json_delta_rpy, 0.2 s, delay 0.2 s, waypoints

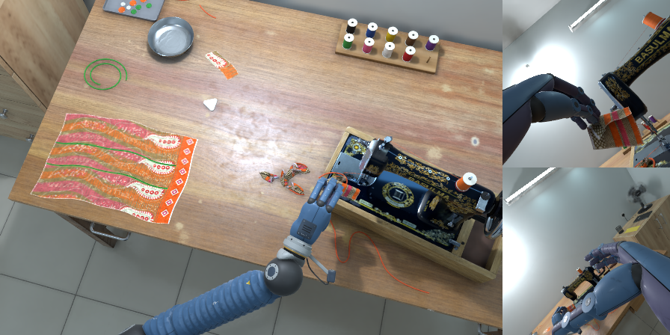R 661 -103 496, 14 99 -6, 99 -14 0, 116, tips 15 -27 139, 23 111 142, 6 111 142, -11 111 137. L 837 411 204, 78 49 -39, -33 -21 -92, 0, tips 15 -39 143, 23 -46 142, 6 -44 143, -10 -42 138. Camera 512 181 1337, 15 31 -94, 86 -50 -2

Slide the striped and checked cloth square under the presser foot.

{"right": {"position": {"x": 0.1, "y": 0.6, "z": 0.2}, "rotation": {"roll": 0.0, "pitch": -0.2, "yaw": 0.0}}, "left": {"position": {"x": 69.6, "y": -42.8, "z": -25.8}, "rotation": {"roll": 5.2, "pitch": -7.9, "yaw": -0.3}, "thumb": {"thumb_x": 0.9, "thumb_y": -10.6, "thumb_z": -1.2}, "index": {"index_x": -1.9, "index_y": 6.5, "index_z": -2.9}, "middle": {"middle_x": -0.4, "middle_y": 3.6, "middle_z": -2.0}, "ring": {"ring_x": 0.0, "ring_y": -0.8, "ring_z": 0.0}}}
